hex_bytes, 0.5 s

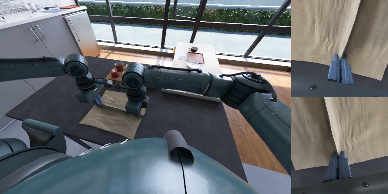R -34 384 236, -1 100 -1, 25 1 97, 2. L -226 384 293, 0 100 1, -25 1 -97, 3. Base. Head 14 49. Camera 1177, 0 75 66, 100 0 0

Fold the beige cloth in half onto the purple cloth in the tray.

804801764800800800FFF7FB7FF766800800800FCB800800800800800
